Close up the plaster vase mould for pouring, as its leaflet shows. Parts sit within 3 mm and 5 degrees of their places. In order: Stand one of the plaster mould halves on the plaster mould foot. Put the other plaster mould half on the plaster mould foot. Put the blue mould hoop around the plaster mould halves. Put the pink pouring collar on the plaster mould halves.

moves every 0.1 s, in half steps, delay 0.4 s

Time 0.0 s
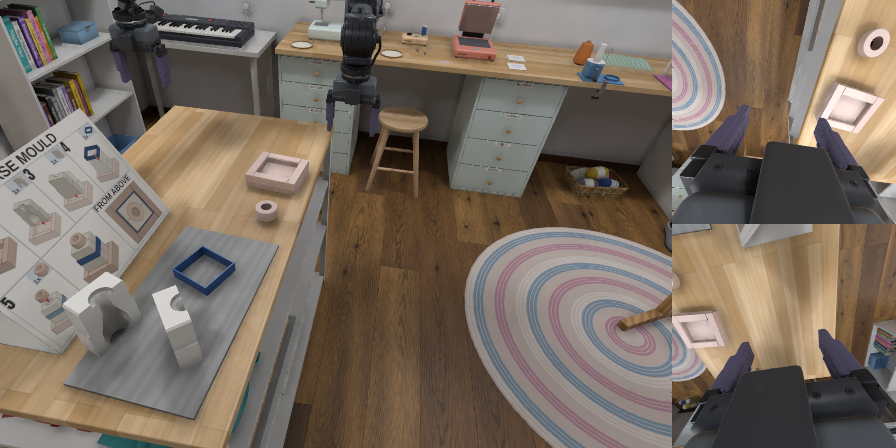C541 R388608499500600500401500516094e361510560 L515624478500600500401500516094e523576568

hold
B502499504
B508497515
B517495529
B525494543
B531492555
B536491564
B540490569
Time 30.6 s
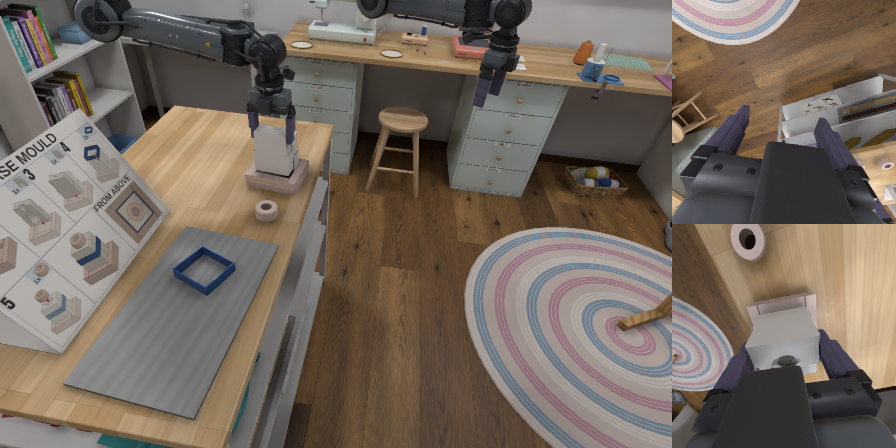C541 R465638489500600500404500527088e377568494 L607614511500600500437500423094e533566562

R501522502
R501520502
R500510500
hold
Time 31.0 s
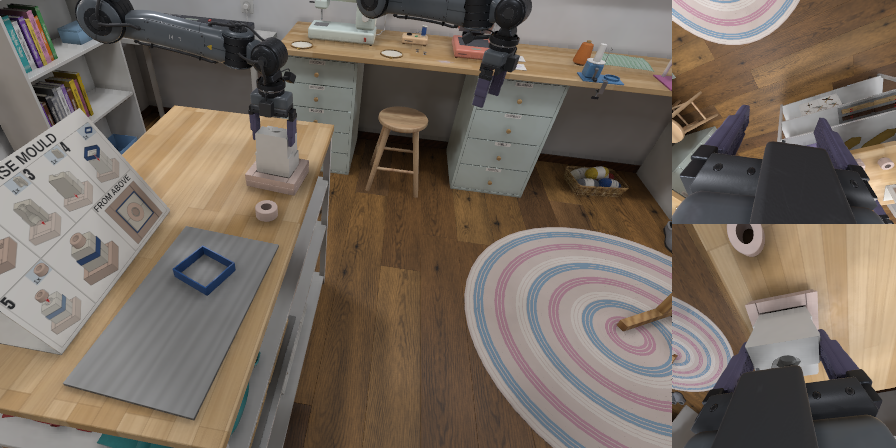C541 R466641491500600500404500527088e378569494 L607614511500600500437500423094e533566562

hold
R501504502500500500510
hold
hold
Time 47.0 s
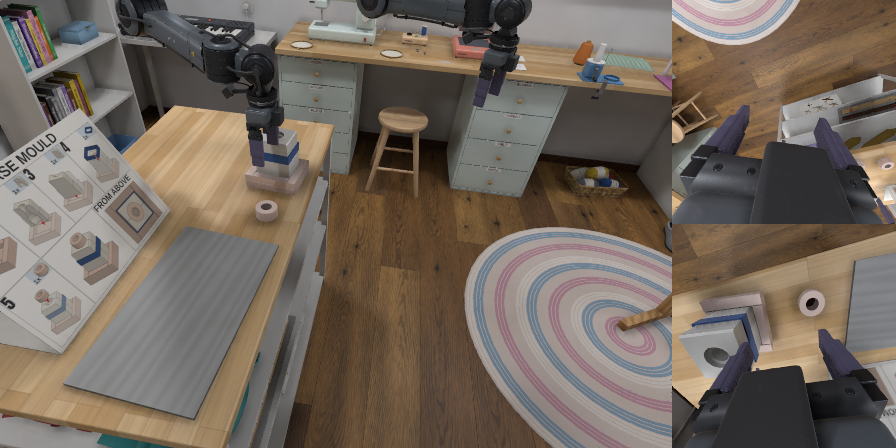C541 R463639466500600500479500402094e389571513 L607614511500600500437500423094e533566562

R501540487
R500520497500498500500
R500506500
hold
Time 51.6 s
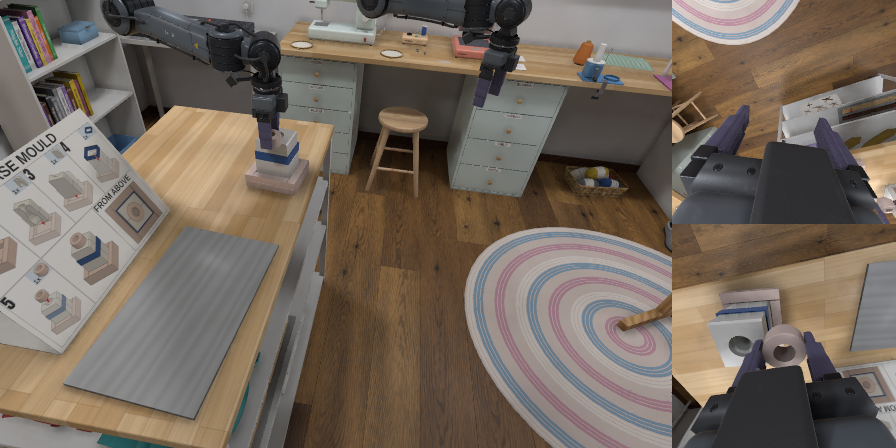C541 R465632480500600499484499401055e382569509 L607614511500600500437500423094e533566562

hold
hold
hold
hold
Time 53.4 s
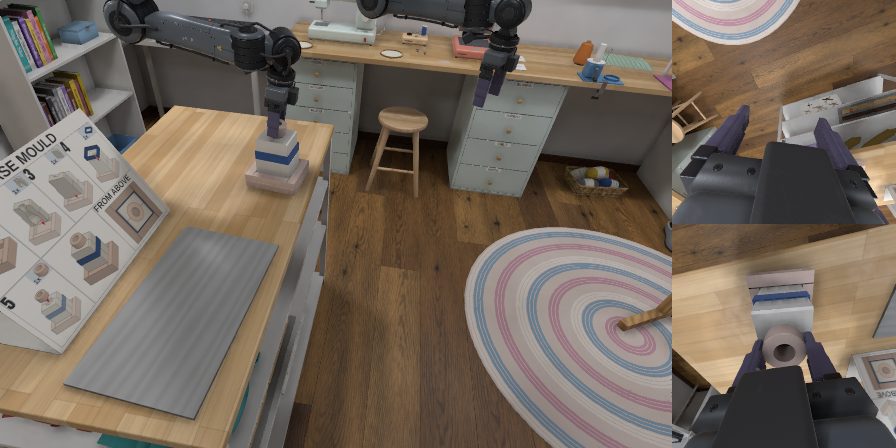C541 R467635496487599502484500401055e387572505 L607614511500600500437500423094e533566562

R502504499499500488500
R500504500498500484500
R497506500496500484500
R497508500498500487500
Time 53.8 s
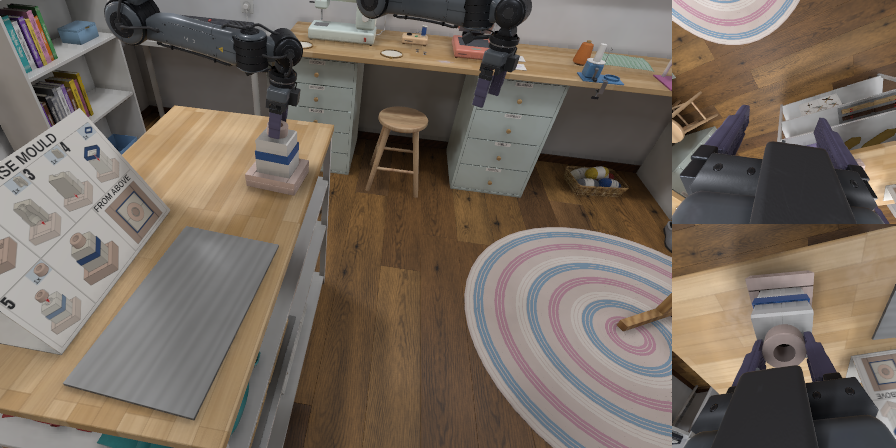C541 R467636495488599501484499401055e388572504 L607614511500600500437500423094e533566562

R497506500500500493500
hold
hold
hold
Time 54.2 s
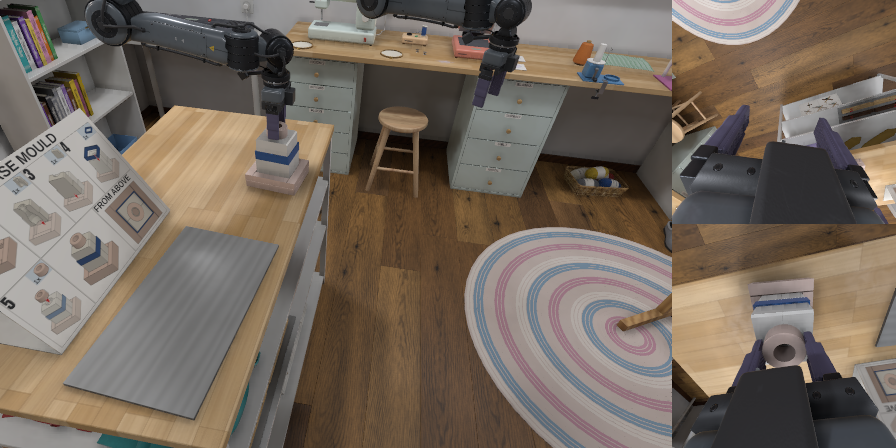C541 R467637495499600499484499401055e382570495 L607614511500600500437500423094e533566562

R498504501500500500525
hold
hold
hold
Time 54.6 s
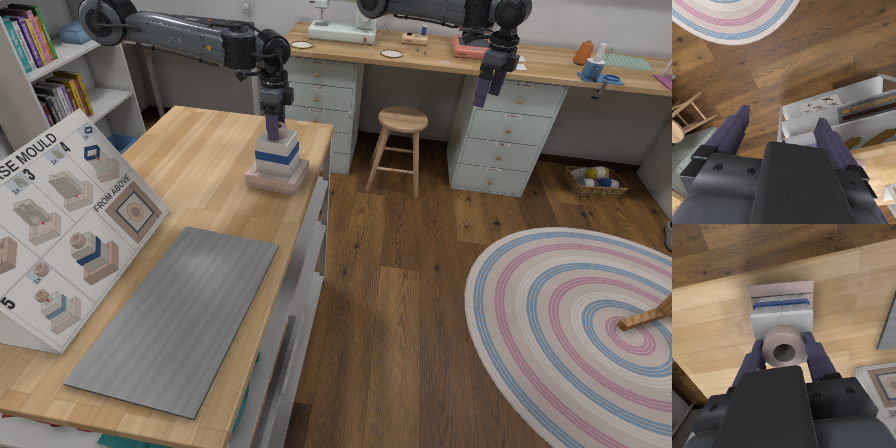C541 R467637495501600499483500401055e380570492 L607614511500600500437500423094e533566562

hold
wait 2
R500500500
hold
hold
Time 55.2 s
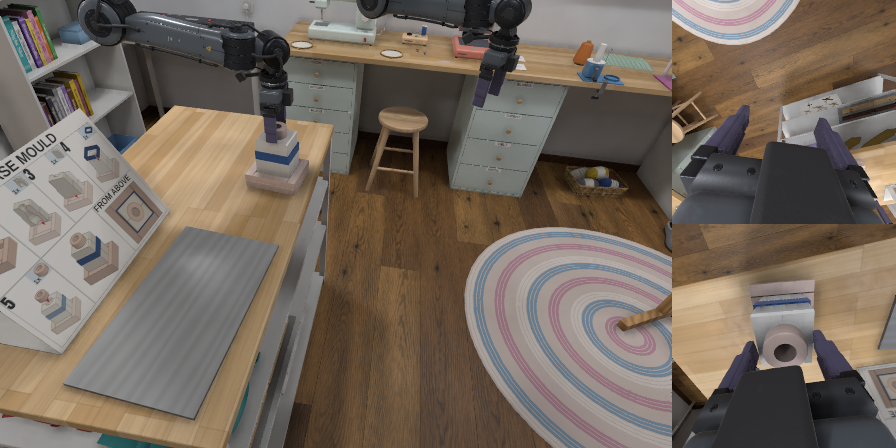C541 R467638496500600499483499401080e380570492 L607614511500600500437500423094e533566562

R496486501
R487470502
R472460505
R456460507
R437472511
R425484512501500502500
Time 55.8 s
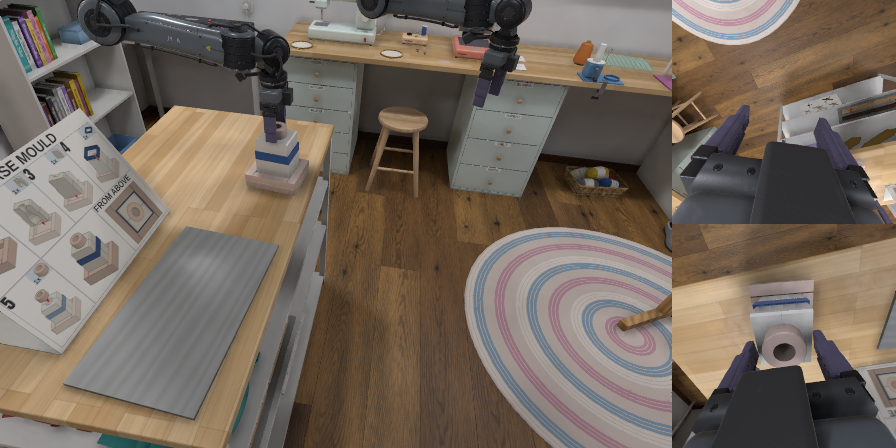C541 R467636495501600499483499401080e379569493 L607614511500600500437500423094e533566562

R421490513
R426492514
R444494508
R466498504
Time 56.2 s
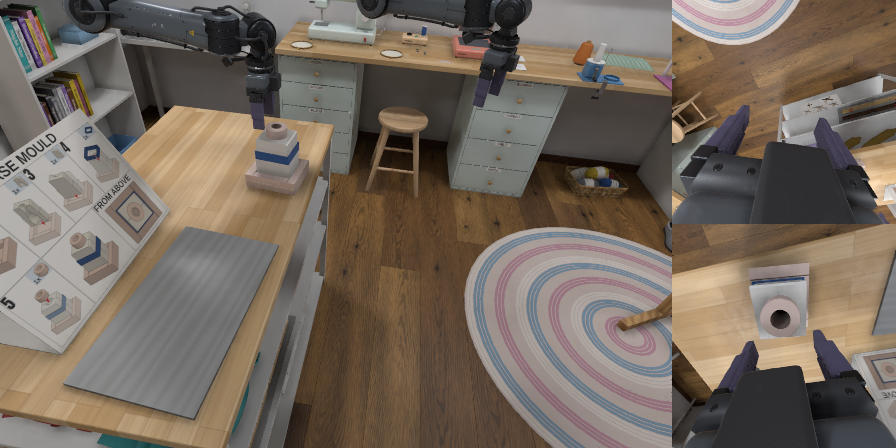C541 R457628497501600499483500401080e369563496 L607614511500600500437500423094e533566562

R484500504
hold
hold
hold
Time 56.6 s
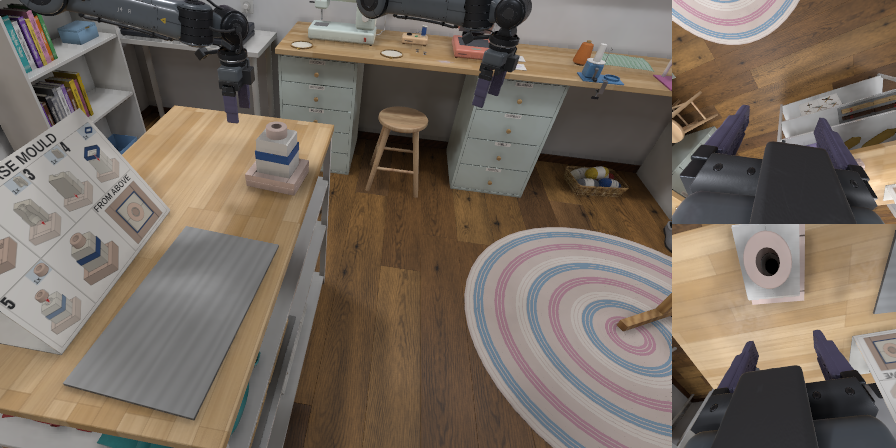C541 R442626499500600500483500401080e358552481 L607614511500600500437500423094e533566562

hold
hold
hold
hold
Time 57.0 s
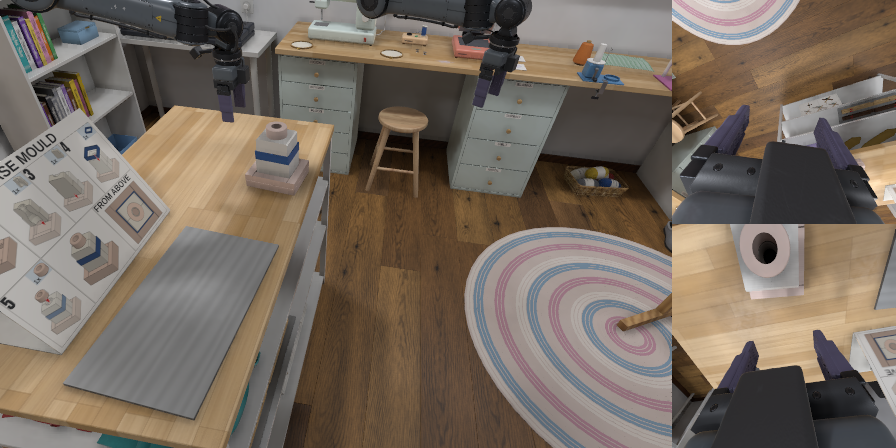C541 R440626500500600500483500401080e357550477 L607614511500600500437500423094e533566562

hold
hold
hold
hold
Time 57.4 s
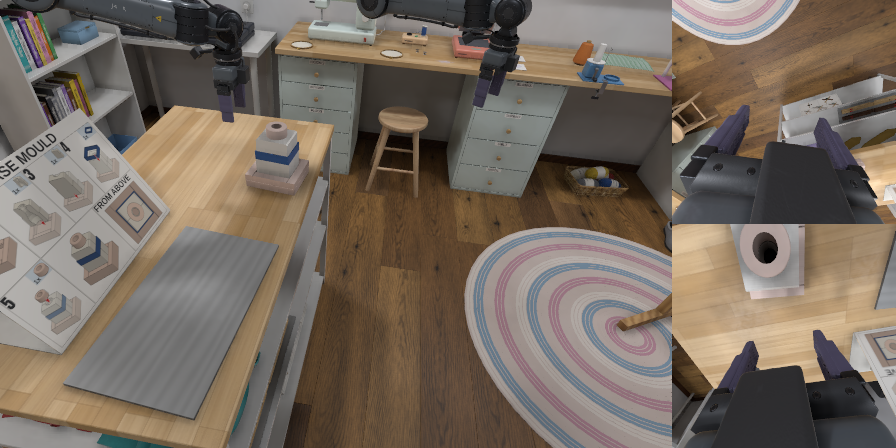C541 R440626500500600500483500401080e357551477 L607614511500600500437500423094e533566562

hold
hold
hold
hold
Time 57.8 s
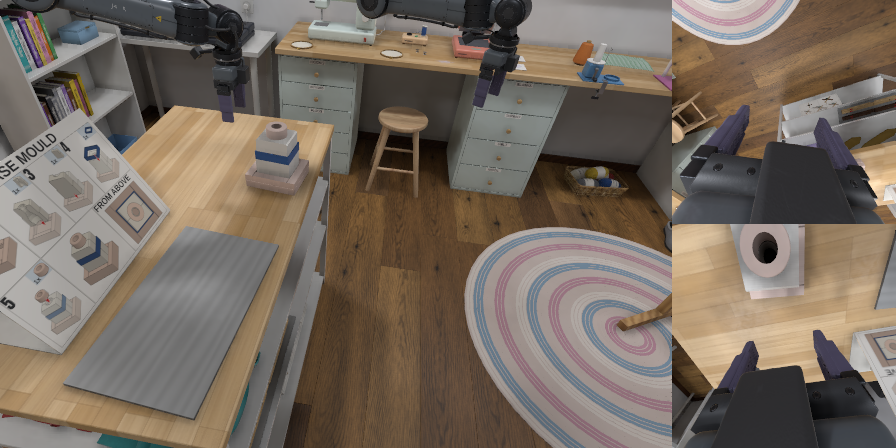C541 R440626500500600500483500401080e357551477 L607614511500600500437500423094e533566562

done
